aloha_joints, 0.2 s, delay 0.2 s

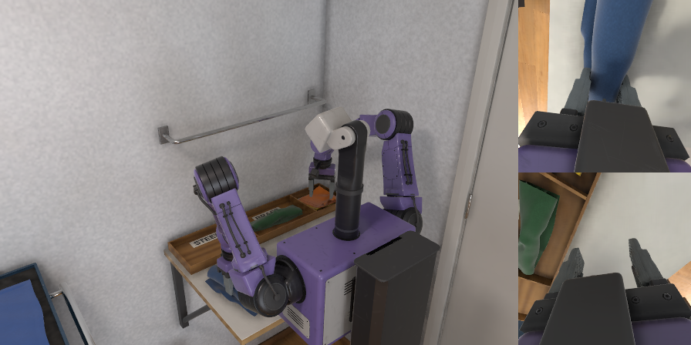R joints 158 17 -1 101 -1 -67 71, 498 -326 152, 0 0 -100, -76 -65 0, 66. L joints 156 7 20 133 -21 -34 59, 364 158 38, 0 0 -100, 14 -99 0, 39. Torso joints 678. Base. Camera -599 695 1001, 74 -50 -45, -57 -82 -3
[2.716, 0.119, 0.344, 2.313, -0.360, -0.600, 1.022, 0.41, 2.755, 0.302, -0.011, 1.765, -0.012, -1.169, 1.244, 0.70, 0.678, 0.000, 0.000, 0.000]

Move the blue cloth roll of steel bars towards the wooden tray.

[2.721, 0.043, 0.380, 2.263, -0.222, -0.620, 1.183, 0.31, 2.756, 0.302, -0.011, 1.767, -0.013, -1.167, 1.244, 0.70, 0.679, 0.000, 0.000, 0.000]
